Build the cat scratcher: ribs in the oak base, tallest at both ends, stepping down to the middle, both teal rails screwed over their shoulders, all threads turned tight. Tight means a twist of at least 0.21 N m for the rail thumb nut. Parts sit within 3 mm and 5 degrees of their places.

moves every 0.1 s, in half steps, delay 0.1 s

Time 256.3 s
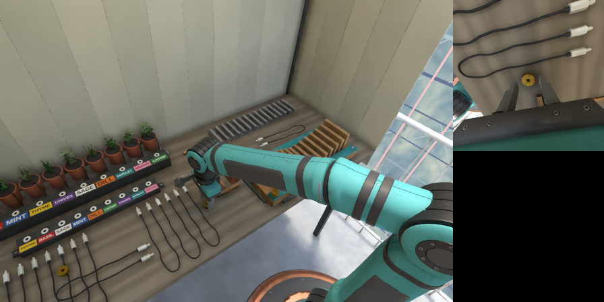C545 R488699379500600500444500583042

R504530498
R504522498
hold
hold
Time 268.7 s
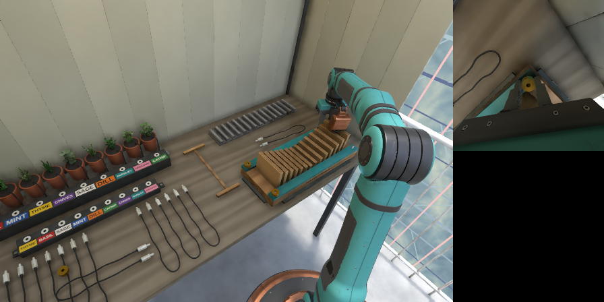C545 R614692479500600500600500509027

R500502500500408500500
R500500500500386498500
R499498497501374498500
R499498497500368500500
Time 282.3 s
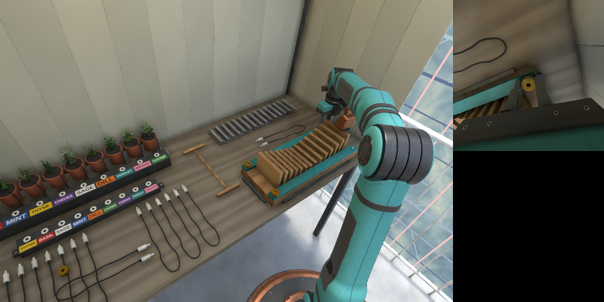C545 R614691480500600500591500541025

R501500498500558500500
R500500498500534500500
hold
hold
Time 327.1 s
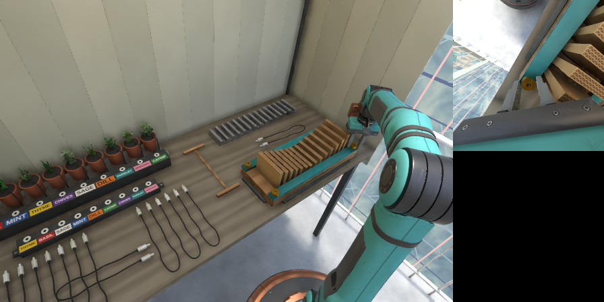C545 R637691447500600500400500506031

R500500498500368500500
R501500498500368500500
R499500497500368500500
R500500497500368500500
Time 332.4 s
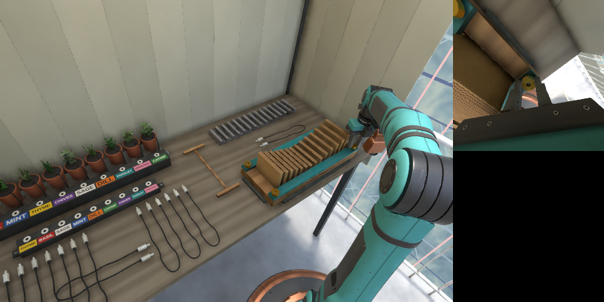C545 R637691447500600500600500504025

hold
hold
R500500498500474500510
R500500498500446500506
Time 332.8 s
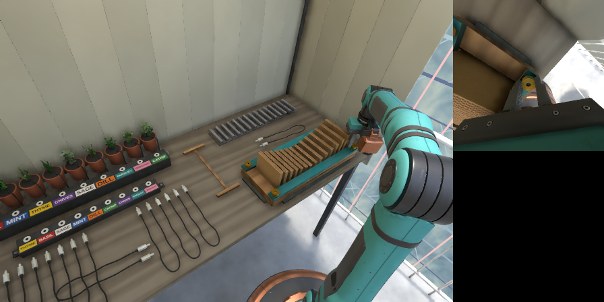C545 R637691447500600500600500490025

R500500498500410500500
R498500498500386500500
R498500498500372500500
R499500497500368500500
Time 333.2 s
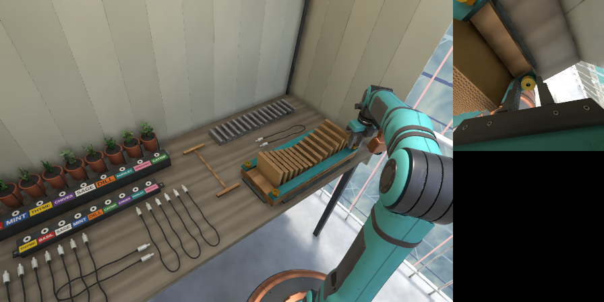C545 R637691447500600500593500537031

R501500498501368498500
R499500499501368499500
R499500498502368499500
R499500498500366500500
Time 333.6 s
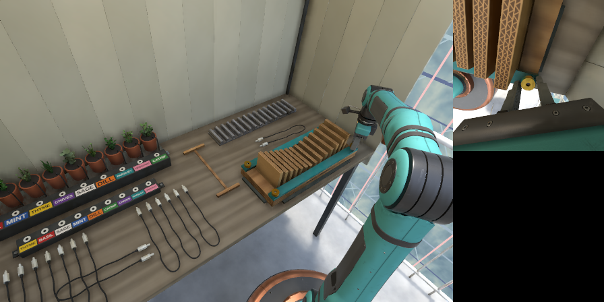C545 R637691447500600500536500593031

R500500498500366500500
R500500498500368500500
R499498498502368501500
R499498497502368501500
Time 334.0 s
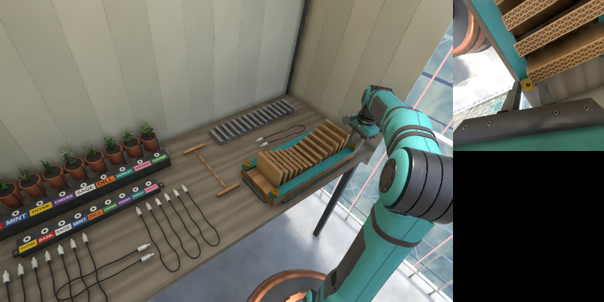C545 R637691447500600500455500589031

R500500497500368500500
R500500497500368500500
R499500498500368500500
R499500498502368499500
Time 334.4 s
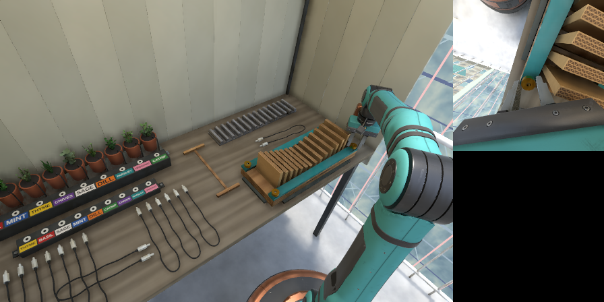C545 R637691447500600500404500527031

R500500498502368500500
R500500498500368500500
R501500498500368500500
R499500497500368500500
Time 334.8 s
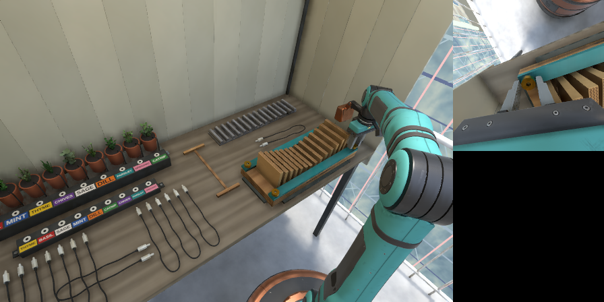C545 R637691447500600500415501447031

R500500497500366500500
R499500498498366501500
R499500498498368501500
R500500498500372500500
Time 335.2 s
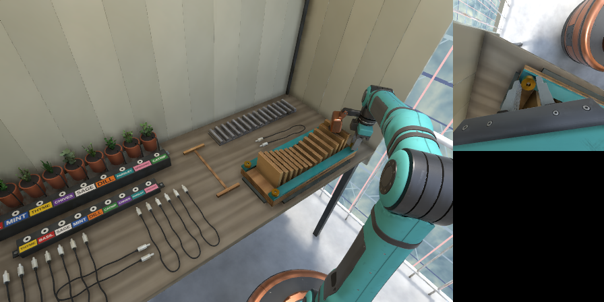C545 R637691447500600501483501401031

R500500498500384500500
R500500498500404500500
R498500499500440500500
hold
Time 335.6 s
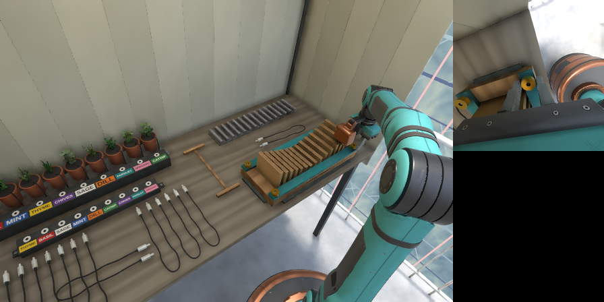C545 R637691447500600500554500416031

hold
hold
R500500497500526500469
R501500498500556500500
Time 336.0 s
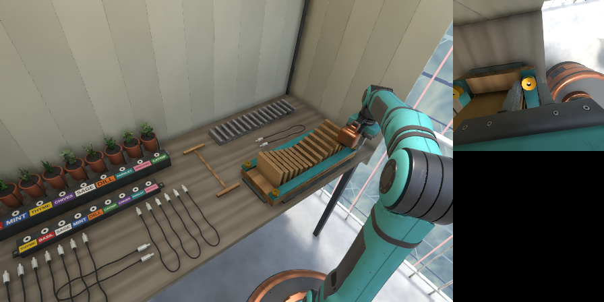C545 R637691447500600500563501423031

R501500498500592500500
R501500498500614500500
R501500498500628500500
R500500498500632500500
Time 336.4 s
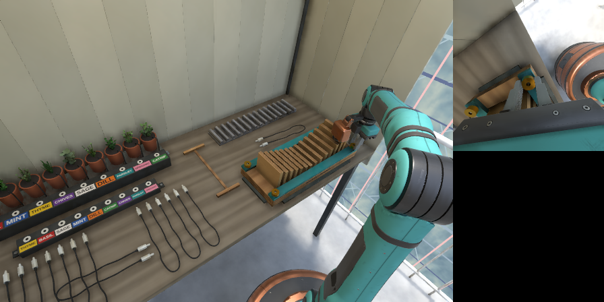C545 R637691447500600500521500402025

R500500498500634500500
R500500498500632500500
R499500498500632500500
R500500497500632500500
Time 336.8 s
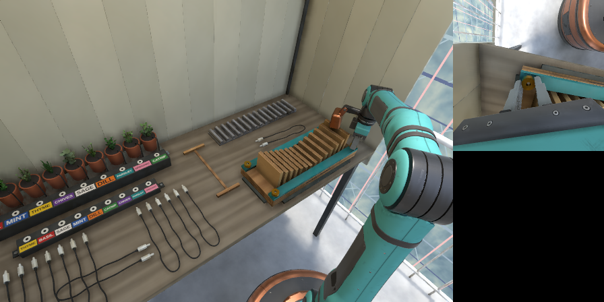C545 R637691447500600500450500413025

R500500497500634500500
R499500497500634500500
R501500498500632500500
R500500498500632500500
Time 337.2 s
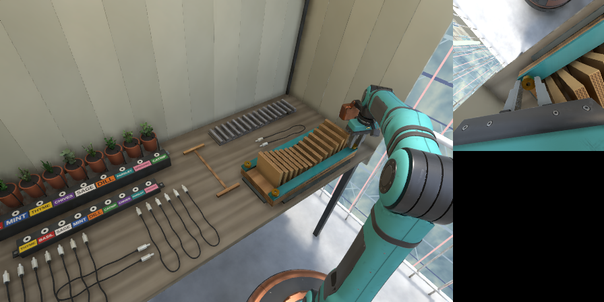C545 R637691447500600500401500489025

R500500498500632500500
R499500498500628500500
R499500498500602500500
R500500497500572500500
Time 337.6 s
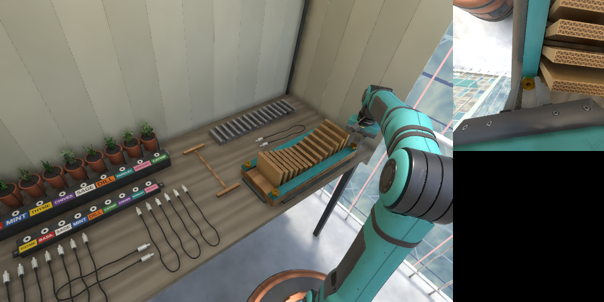C545 R637691447500600500424500565025

R500500497500550500500
R499500497500544500500
R499500497500542500500
R499500497500546500500
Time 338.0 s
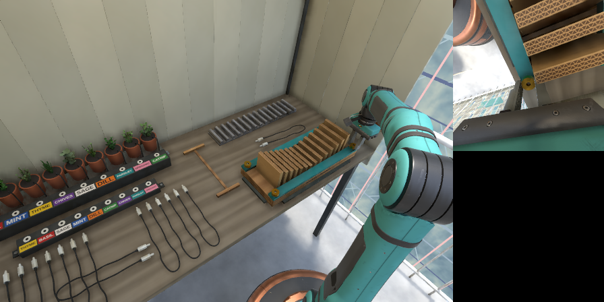C545 R637691447500600500456500590025

R499500497500570500500
R499500497500602500500
R498500498500624500500
R500500498500632500500
